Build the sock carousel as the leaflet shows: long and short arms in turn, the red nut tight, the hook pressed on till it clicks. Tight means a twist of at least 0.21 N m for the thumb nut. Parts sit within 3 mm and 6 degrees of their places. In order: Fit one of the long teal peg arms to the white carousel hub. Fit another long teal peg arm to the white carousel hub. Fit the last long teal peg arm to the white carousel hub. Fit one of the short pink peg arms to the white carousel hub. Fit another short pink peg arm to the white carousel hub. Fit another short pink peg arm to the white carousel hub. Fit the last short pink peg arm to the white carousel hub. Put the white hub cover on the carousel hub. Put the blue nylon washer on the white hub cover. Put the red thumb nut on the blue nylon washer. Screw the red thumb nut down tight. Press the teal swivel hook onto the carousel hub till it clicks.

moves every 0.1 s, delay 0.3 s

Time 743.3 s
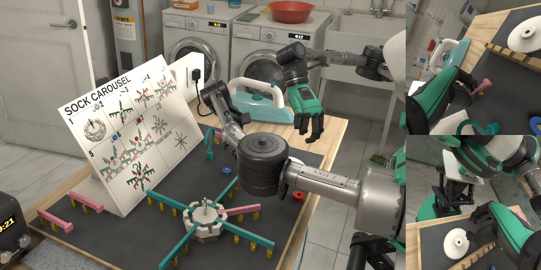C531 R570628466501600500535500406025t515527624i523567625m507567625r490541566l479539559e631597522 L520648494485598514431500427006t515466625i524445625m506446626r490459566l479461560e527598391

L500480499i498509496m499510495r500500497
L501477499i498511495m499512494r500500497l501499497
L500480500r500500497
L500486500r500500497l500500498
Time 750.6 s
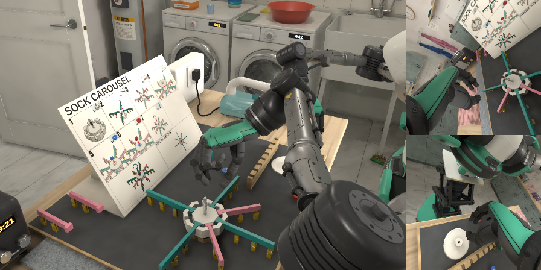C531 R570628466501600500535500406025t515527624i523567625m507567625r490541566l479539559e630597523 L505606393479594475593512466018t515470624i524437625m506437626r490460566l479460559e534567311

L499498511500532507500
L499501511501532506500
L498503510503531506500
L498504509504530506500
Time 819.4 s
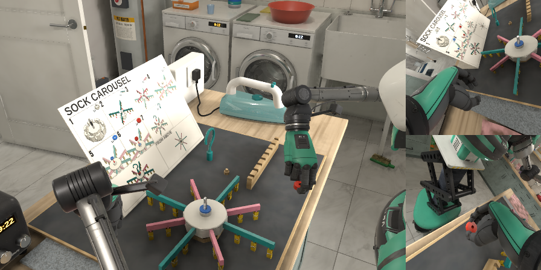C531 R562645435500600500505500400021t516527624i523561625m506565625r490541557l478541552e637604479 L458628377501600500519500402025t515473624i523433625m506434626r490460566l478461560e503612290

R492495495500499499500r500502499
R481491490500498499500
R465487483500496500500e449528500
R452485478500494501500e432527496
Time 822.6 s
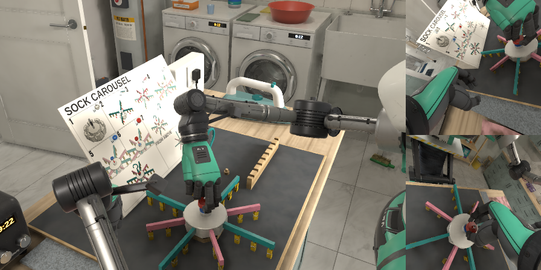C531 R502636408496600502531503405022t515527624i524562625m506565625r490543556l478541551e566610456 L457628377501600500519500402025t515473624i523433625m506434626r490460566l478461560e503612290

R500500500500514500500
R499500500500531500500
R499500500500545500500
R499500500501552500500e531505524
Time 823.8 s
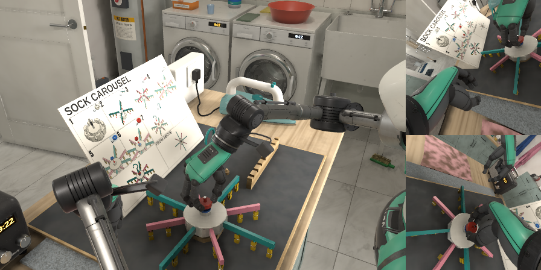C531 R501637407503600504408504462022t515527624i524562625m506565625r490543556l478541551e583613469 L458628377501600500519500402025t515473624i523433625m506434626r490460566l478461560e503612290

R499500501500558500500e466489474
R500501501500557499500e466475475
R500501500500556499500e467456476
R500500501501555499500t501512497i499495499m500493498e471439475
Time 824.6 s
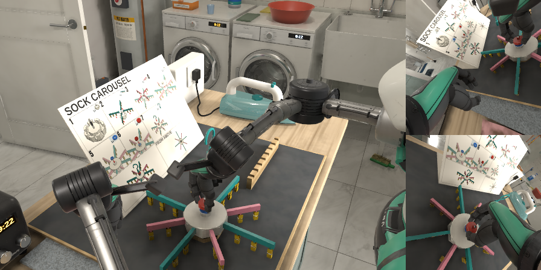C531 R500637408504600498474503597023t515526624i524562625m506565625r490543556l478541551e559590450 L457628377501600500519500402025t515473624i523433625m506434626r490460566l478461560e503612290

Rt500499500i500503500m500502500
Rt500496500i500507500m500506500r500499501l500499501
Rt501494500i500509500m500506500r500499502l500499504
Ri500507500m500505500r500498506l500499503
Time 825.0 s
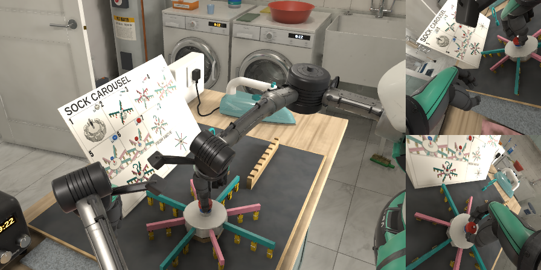C531 R500637409503600497495504600028t514523624i524564625m506568625r490543556l478541551e558584447 L457628377501600500518500402025t515473624i523433625m506434626r490460566l478461560e503612290

R500499499500499500500t500499500r500499504l501499506
R501499498501487502500r500497504l501499504e505484504
R502500497503472504500i500501500r500498503l501499504e513476513
R503500498502457503500r500499503e521479523 L501499500
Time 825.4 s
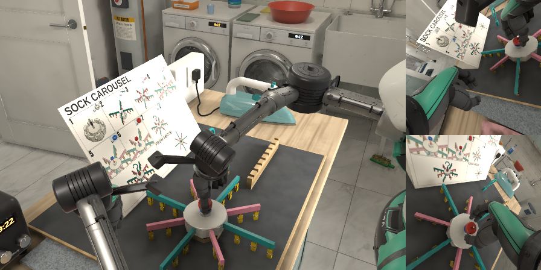C531 R500637409503600496495504600041t515518624i524573625m506574625r490541560l478540555e558584447 L457628377501600500519500402025t515473624i523433625m506434626r490460566l478461560e503612290

R503500499501447501500
R501499501500442500500r500500502
R501499501500441500500r500501502e541502540
R501499501500440501500
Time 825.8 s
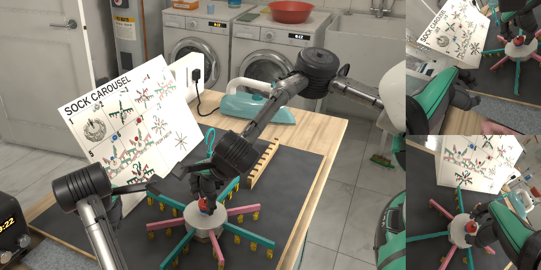C531 R501637408501600500442501582041t515519624i524574625m506574625r490539564l479539559e566576455 L458628377501600500518500402025t515473624i523433625m506434626r490460566l478461560e503612290

R501499501500441501500e539510530
R500499502500445501500
R499499502499450500500
R498499502499453500500e512511508
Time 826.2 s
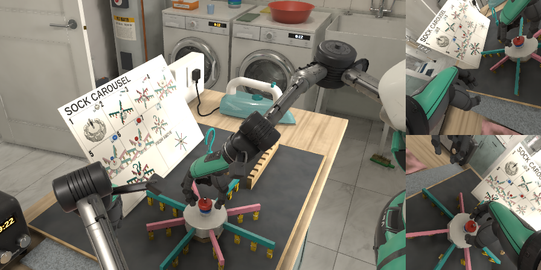C531 R502638408501600501401501510041t515519624i524574625m506574625r490540566l479539560e581579470 L458628377501600500519500402025t515473624i523433625m506434626r490460566l478461560e503612290

R499499501499455500500
R499499501499455500500e495523500
R499501500499452500500e484535494
R499501500499447500500
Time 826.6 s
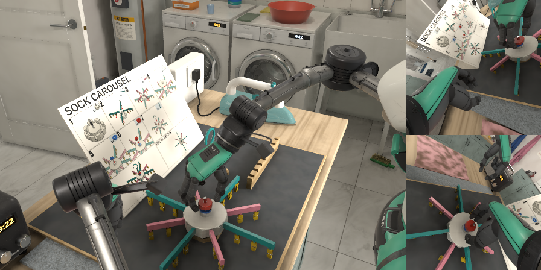C531 R501637409501600501417501444041t515519624i524574625m506574625r490540566l479539560e587583474 L457628377500600500519500402025t515473624i523433625m506434626r490460566l478461560e503612290

R499501500499444499500t500505500i500495500m500495500
R499500500500442499500i500491500
R500500499500445500500i500496500m500495500
R500499498500452500500t500504500i500501500m500495500e465498467
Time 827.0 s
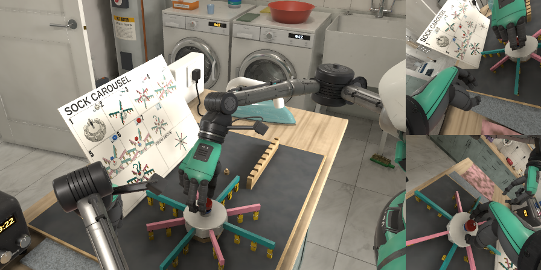C531 R501637409500600500476500403038t515520624i524573625m506573625r490540566l479539560e578595469 L458628377501600500519500402025t515473624i523433625m506434626r490460566l478461560e503612290

R501500499500467499500
R501499500501484499500t500504500
R501500501501504500500t500501500i499498500
R500500501501523500500t501506499i499495500m500497499r500500498l500501498
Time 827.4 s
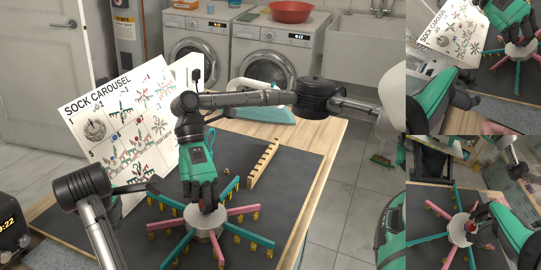C531 R501637408500600499542499409029t515525624i524571625m506567625r490540566l479539560e564596457 L457628377501600500519500402025t515473624i523433625m506434626r490460566l478461560e503612290

R500500502500539500500t501509498i499494499m500495498r500500497l501500497e528500528
R501499502500551500500t501510498m500494498r500500497l501500497
R501499501500557500500t501511497i500495498m500493497r500500497l501500497
R501499500499557501500t501512496m500492497r500500497e538488527
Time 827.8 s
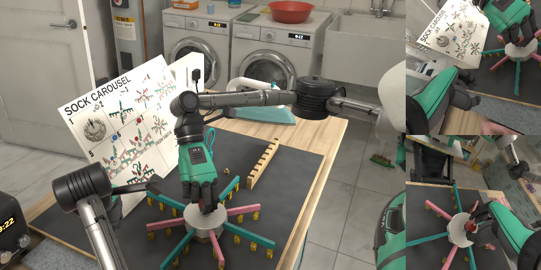C531 R501637408500600500525500403026t515527624i523569625m506567625r490540565l479539558e566596459 L457628377501600500518500402025t515473624i523433625m506434626r490460566l478461560e503612290

R501499500499555501500t502513496i499494499r500500497l500500498
R501498500499551501500t502515496i499493499m500491497r500500497l500500498
R501498499499549501500t501514496l500500498
R501498499499548501500i499492498r500501497l500501498
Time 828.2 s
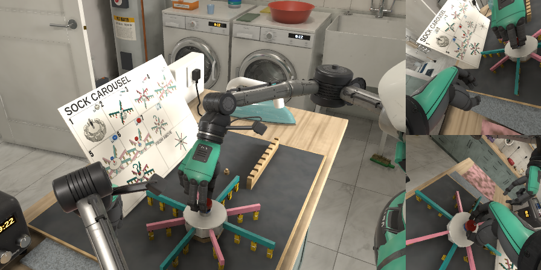C531 R501638409501600501442502419024t515528624i524568625m506567625r490540561l479539555e584591473 L458628377501600500518500402025t515473624i523433625m506434626r490460566l478461560e503612290

R500499499499548501500
R500499498500549501500
R500498498500554500500r499501499l500501499
R499498498500558500500
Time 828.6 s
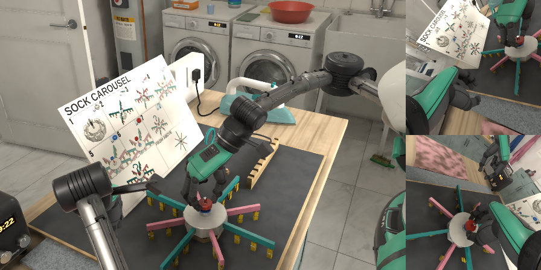C531 R501638409501600500406501467024t515528624i524568625m507566625r490541558l479540552e587587474 L458628377501600500519500402025t515473624i523433625m506434626r490460566l478461560e503612290

R499499498500560500500
R499499498501560500500t502515496i499494498r500502499l500501499e457495462
R500499498501560499500e460488457
R500499498501556499500t502509498i499496499m500495498r500501500e468473455
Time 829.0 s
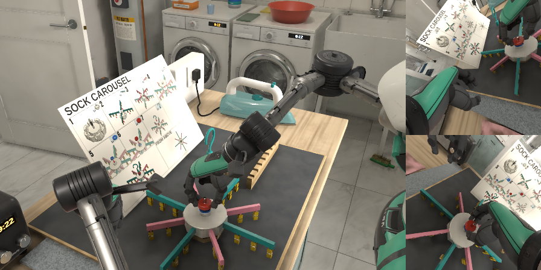C531 R501638408500600499415501553024t514528624i524567625m507566625r490541557l478541551e573584465 L458628377501600500519500402025t515473624i523433625m506434626r490460566l478461560e503612290

R500499499501549499500t500502500i500499500m500499500r500499500l500499501e476469457
R500499499501537500500t500499500i500501500m500501500e485476467
R500499499500520500500t500499500i500502500m500502500r500499500
R500499500t501498500i500502500m500502500
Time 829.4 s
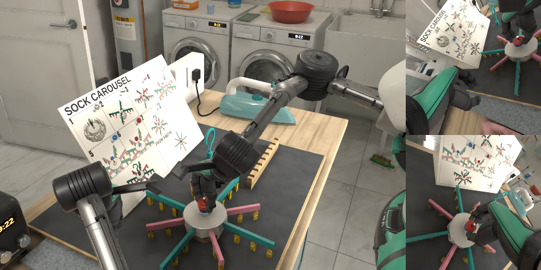C531 R501638408500600500478500597025t514527624i524567625m507566625r490543556l478542551e560575448 L458628377501600500519500402025t515473624i523433625m506434626r490460566l478461560e503612290

Rt501498500i500503500m500502500
Rt501495500i500504500m500506500r500499502l501500501
Ri500504500m500505500r500499504
Rt500496500l501498505
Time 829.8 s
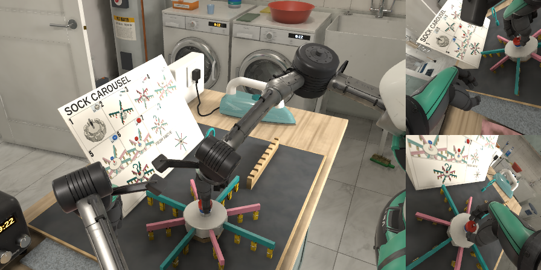C531 R501638408500600500495500600029t514525624i524569625m507569625r490542556l478541551e558573443 L458628377501600500519500402025t515473624i523433625m506434626r490460566l478461560e503612290

R500499500500495499500r500499506l500499504
R501500500500481499500
R501500501500466500500r500500504l500500502e515491520
R501500501500453500500r500500502
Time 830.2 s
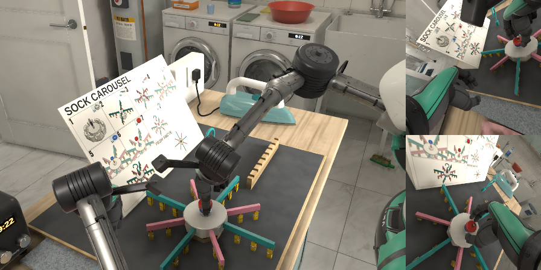C531 R501637408501600500492500600039t515520624i524574625m507574625r490540561l478539556e559573444 L458628377501600500519500402025t515473624i523433625m506434626r490460566l478461560e503612290

R501499501500445500500r500500502l500500502e531493535
R501499501500441500500
R501499501500440501500l501500501e541503539
R501500501500440500500l501500501
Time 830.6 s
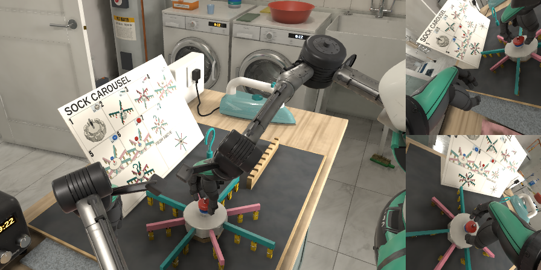C531 R501638408501600500436501577040t515519624i524574625m507574625r490540565l478539558e568570455 L458628377501600500518500402025t515473624i523433625m506434626r490460566l478461560e503612290

R501499501500443500500
R500499502499449501500e527508519 Le500500500
R499499502499455501500
R499499501499458501500
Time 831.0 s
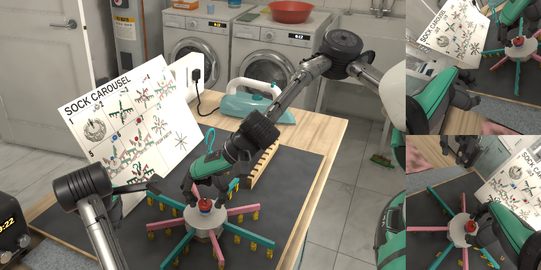C531 R502638408502600501400502502040t515519624i524574625m507574625r490540566l479540559e583573469 L458628377501600500519500402025t515473624i523433625m506434626r490460566l478461560e503612290

R499500501499458500500
R499500501499458500500e495533504
R499500500499454499500e486546499
R500501500500449499500
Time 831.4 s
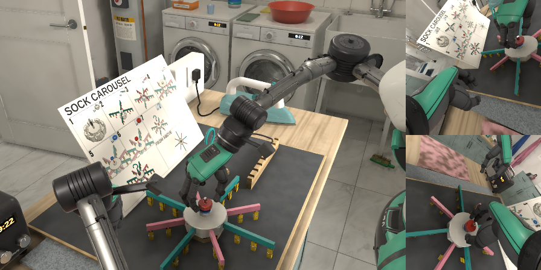C531 R502638408500600501418501442040t515519624i524574625m507574625r490540566l479540559e587578473 L458628377501600500519500402025t515473624i523433625m506434626r490460566l478461560e503612290

R499501500500444499500t500504500i500496500m500495500
R499500499500441499500i500491500l500499500
R500500498499445499500t500504500i500496500m500495500
R501500499500453499500t500503500i500502500m500495500
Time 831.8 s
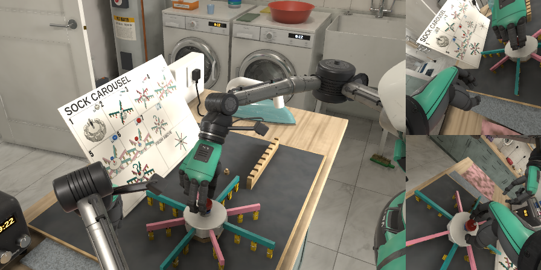C531 R501638409500600501466501406039t515519624i524574625m507574625r490540566l479540559e582590472 L458628377501600500519500402025t515473624i523433625m506434626r490460566l478461560e503612290

R501499500500467499500t500503500m500496500e476497475
R501500499500484499500t500503500m499500500
R501500500501504500500t500504500
R501500501501523500500t500502500i499498500m500497499r500500499
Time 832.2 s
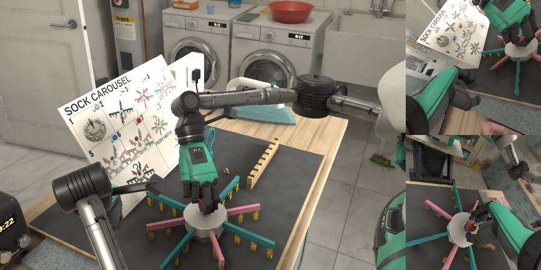C531 R501638409499600499538500407030t515524624i524571625m507568626r490540566l479539559e567595459 L457628377501600500519500402025t515473624i523433625m506434626r490460566l478461560e503612290

R500499502500539500500t501507498i499495499m500494498r500500498l500501498e527499527
R501499501500551500500t502511497i499493499m500491497r500500497l501500497
R501499501500556500500t502512497i500494499r500500497l501501497
R501499500499556501500t502512497i500494499m500490497r500500497l501501498e538486526
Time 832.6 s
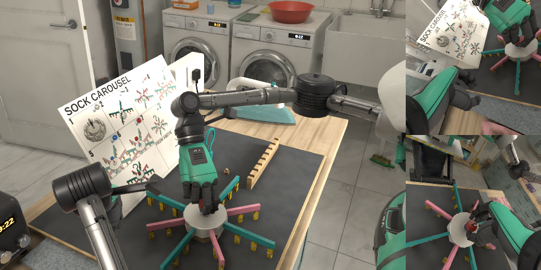C531 R501638409500600500517500401027t514527624i523571625m506567625r490540565l479539559e570594462 L457628377501600500518500402025t515473624i523433625m506434626r490460566l478461560e503612290

R501498500499554501500m500491497r500500497l500500498
R501498500499551501500t501514496i499494499m500489497r500500497l500500498
R501498499499548501500i499494499r500500497l500500498
R501498499499546501500t501515496r500500497l500501498
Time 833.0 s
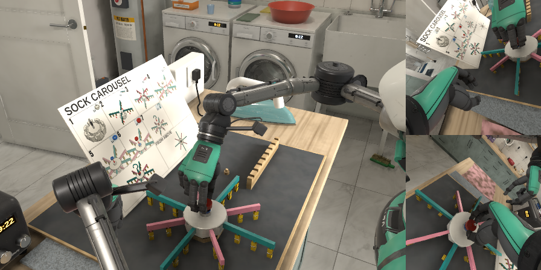C531 R501638409501600501442502419024t515529624i524568625m506566625r490540562l479540555e584589473 L458628377501600500519500402025t515473624i523433625m506434626r490460566l478461560e503612290

R500499498500545501500
R500499498500547500500
R500498498500552500500t501514496r500501499l500501498
R500498498500557500500
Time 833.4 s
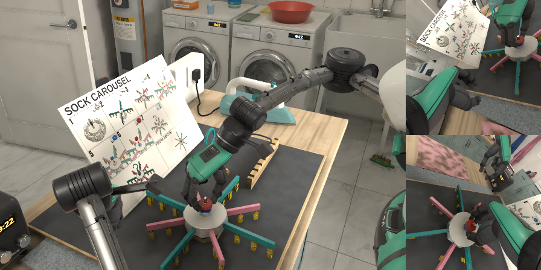C531 R502638409501600500406501465023t515529624i524568625m507566626r490540558l479540553e587584474 L458628377501600500519500402025t515473624i523433625m506434626r490460566l478461560e503612290

R499499498501559501500t501512497i499496499m499492497e459491468
R499499498501560500500r499501499
R499499498501560500500t501512497e460496460
R499499498500558499500t501509498i500498499m500495498e465486455
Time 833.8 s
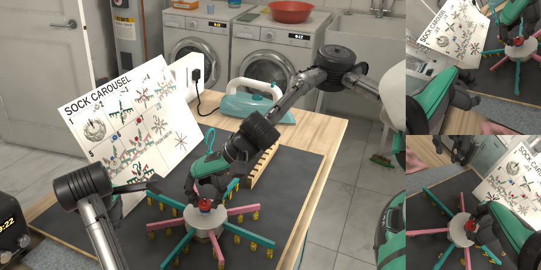C531 R501638408501600499413501549023t515528624i523568625m506565626r491540557l478541551e574580465 L458628377501600500519500402025t515473624i523433625m506434626r490460566l478461560e503612290

R500499499501551499500t500503500i500499500m500498500r501500500e473480457
R500499499501540500500t501500500i500501500m500501500r501499501e482485467
R500499499501523500500t501499500i500502500m500501500
Rt501498500i500502500m500502500
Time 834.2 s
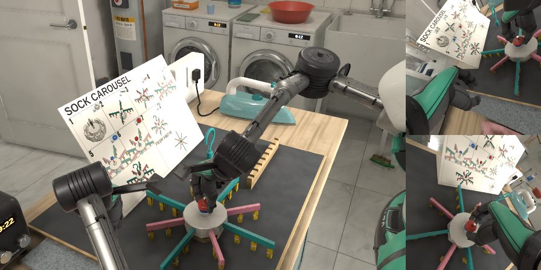C531 R501638408501600499475501597025t514527624i523568625m506566626r490541557l478542551e561575448 L458628377500600500518500402025t515473624i523433625m506434626r490460566l478461560e503612290

Rt501498500i500503500m500502500
Rt501494499i500506500m500508499r500500502l500499501
Rt501495500i500504500m500507499r499500503l500499503
Rm500504499r499499504l501497504
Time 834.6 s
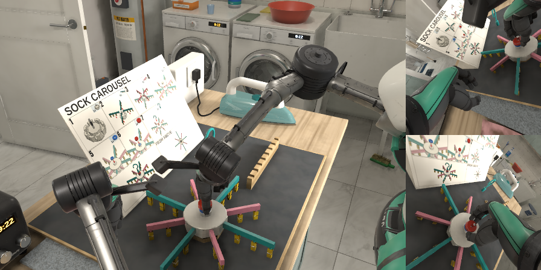C531 R501638408500600500495500600030t514525624i523570625m506568626r491540557l478542551e558574444 L458628377501600500519500402025t515473624i523433625m506434626r490460566l478461560e503612290

R500500500500498500500r499501505l501499505
R500500501500485500500t500499500r500500504
R500499501500469500500r500501503l500500502
R501499501500455500500r500500502l500500502e523490529
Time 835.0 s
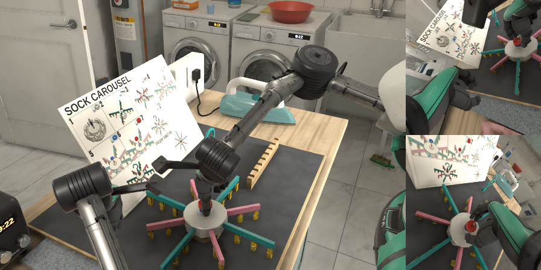C531 R501638408501600500494500600040t515520624i523574625m506575625r490539561l479539554e558574444 L458628377501600500519500402025t515473624i523433625m506434626r490460566l478461560e503612290

R501499501500446500500r500500502
R502499501500441500500l500500502e536497538
R501499501500440500500
R501499501500440500500
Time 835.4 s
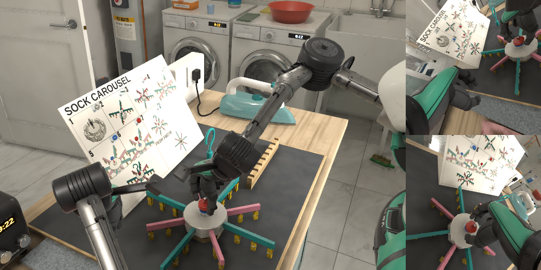C531 R501638408501600500439501580040t515519624i523574625m506575625r490540565l479539558e567571454 L458628377501600500518500402025t515473624i523433625m506434626r490460566l478461560e503612290

R501501501500442500500e536513530
R500500501499447501500e529505520
R499499501499452501500
R499498502499456501500
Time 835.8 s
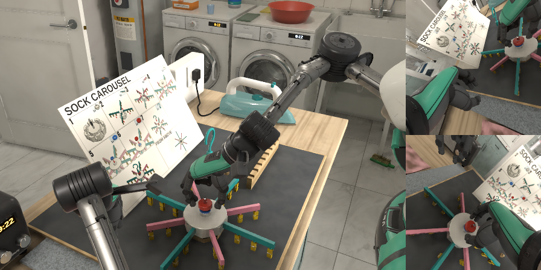C531 R502638408502600501400502506040t515519624i523574625m506575625r490540566l479539559e582574469 L458628377501600500519500402025t515473624i523433625m506434626r490460566l478461560e503612290

R500501501499458500500
R499500501499458500500e496531504
R499501500500455499500e487545499
R500502501500449499500
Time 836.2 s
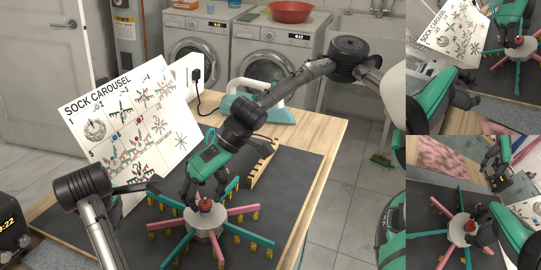C531 R502638408500600501417501444040t515519624i523574625m506575625r490540566l479539559e587578473 L458628377501600500519500402025t515473624i523433625m506434626r490460566l478461560e503612290

R500501500500444499500t500505500i500496500m500496500
R499500499499442500500i500491500m500491500
R500500498499445499500i500496500m500496500
R500500499500452499500t500504500i500502500m500496500
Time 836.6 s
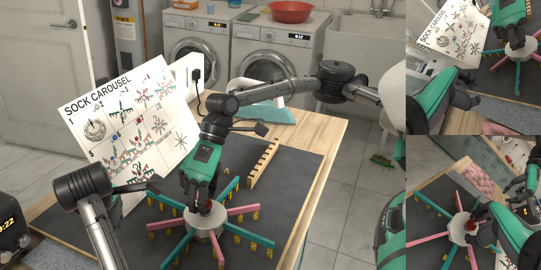C531 R501638409500600501464501407040t515519624i523574625m506574625r490540566l479539559e582591472 L457628377501600500519500402025t515473624i523433625m506434626r490460566l478461560e503612290

R500500499501465499500m500502500e474496473
R500499500501482500500t500504500
R501499500501502500500t500501500i500498500m500499500
R501500501500521500500t500506499i500495500m500495499r500500498l500500499
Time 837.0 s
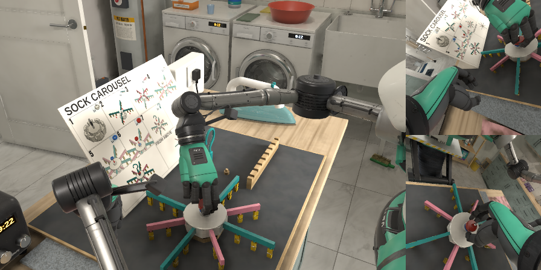C531 R501638408500600499541500409030t515526624i524572625m506568625r490540566l479539559e565595457 L457628377501600500519500402025t515473624i523433625m506434626r490460566l478461560e503612290

R501500501500538500500t501511497i499492499m500492498r500500497l501500497
R501500501500550500500r500500497e536496533
R501499501500556500500t502511497m500493498r500500497l501501497
R501499501499557501500t502512497i500494499r500500497
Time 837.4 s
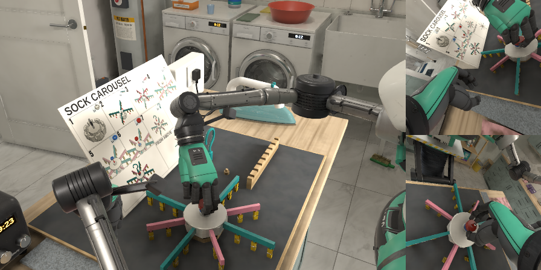C531 R501638409500600500526500404025t515528624i524569625m506568625r490540565l478539559e566595459 L458628377501600500518500402025t515473624i523433625m506434626r490460566l478461560e503612290

R501499500499555501500t502512496i499493498m500492497r500500497l500500498e533482520
R501499500499551501500t502514496i499491498m500491497r500500497l500500498
R500498499499547501500l500500498
R500498499499546501500r500501497l500501498
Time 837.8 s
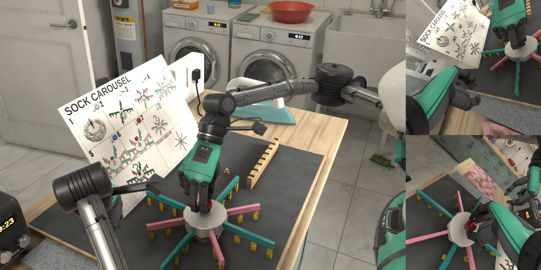C531 R501638409501600501443502418023t515530624i524569625m506567625r490540561l479540555e584590473 L458628377501600500519500402025t515473624i523433625m506434626r490460566l478461560e503612290

R500499499500547501500
R500499499500549500500
R500499498500553500500t502515496r500501499l500501499
R500499498500557500500
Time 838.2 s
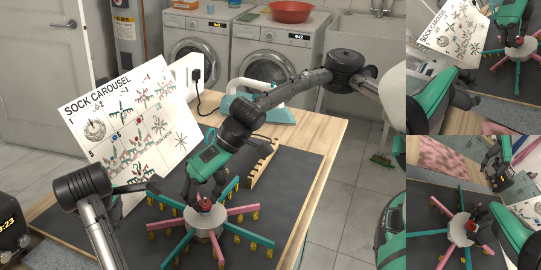C531 R501638409501600500407501464023t515529624i524568625m506566625r490540558l479540553e587584474 L458628377501600500519500402025t515473624i523433625m506434626r490460566l478461560e503612290

R499499498500559501500
R499499498500560500500i499493499r499501499e457496462
R499499499500560500500e460494459
R500499499501558499500t502510498i499496499m500495499e465487456
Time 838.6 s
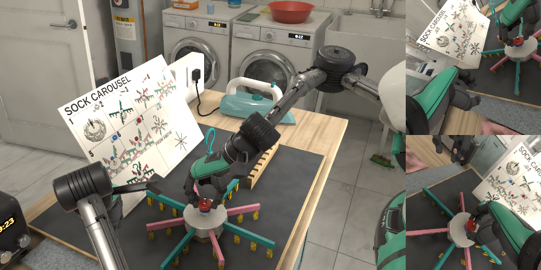C531 R502638408501600499408501539023t515529624i524568625m506566625r490541557l478542551e578581468 L458628377501600500519500402025t515473624i523433625m506434626r490460566l478461560e503612290

R500500499501551499500t501503499i500499499m500499499r501500500e473483459
R500499499500540499500t500499500i500501500m500501500e482481466
R500499499500523499500t500499500i500501500m500501500
Rt501499500i500502500m500502500
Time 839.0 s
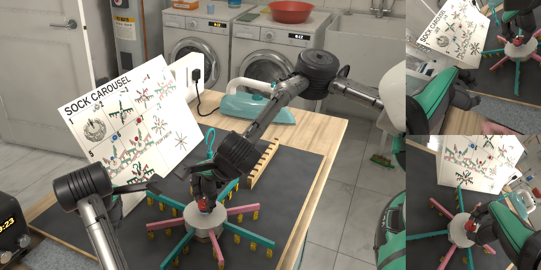C531 R501638408500600500475500597024t514528624i524568625m506566625r490542556l478542551e561576449 L458628377501600500519500402025t515473624i523433625m506434626r490460566l478461560e503612290

Rt501498500i500503500m500502500
Rt501493500i500506500m500506500r500499502l500499501
Rt501492500i500504500m500506500r499499504l501498503
Rt501495500m500504500l501497503
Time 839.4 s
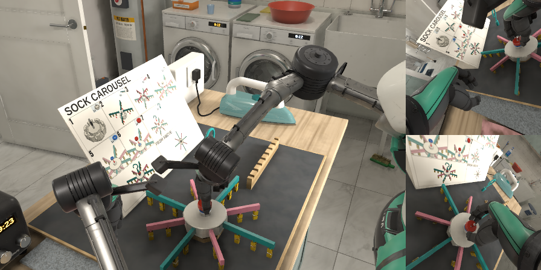C531 R501638408500600500495500600028t514526624i524569625m506568625r491542556l478542551e558574444 L458628377501600500518500402025t515473624i523433625m506434626r490460566l478461560e503612290

Rt501499500r500499506l500499505
R501501500
Rr500500504l500500502
Rl500500502
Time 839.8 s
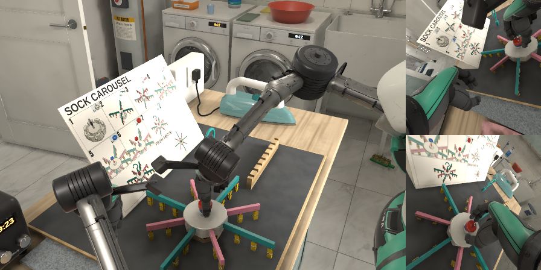C531 R501638408501600500495500600040t515519624i524574625m506574625r490540561l479539555e558574444 L457628377501600500519500402025t515473624i523433625m506434626r490460566l478461560e503612290

Rr500500502
Rr500500501
R500499500500491500500l501500501
R500499500500476501500e512490514
R500499501500460501500
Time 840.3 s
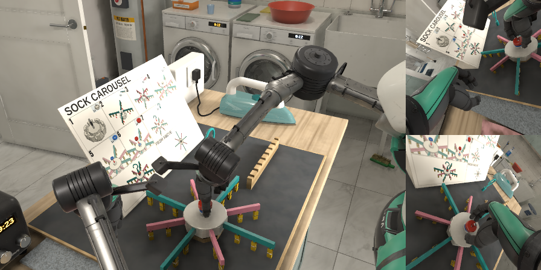C531 R501638408501600500495500600040t515519624i524574625m506574625r490540566l478539559e558574444 L458628377501600500519500402025t515473624i523433625m506434626r490460566l478461560e503612290

R501499501500448500500
R501500501500442500500e534498539
R501499501500441500500
R501499501500441500500e541505537
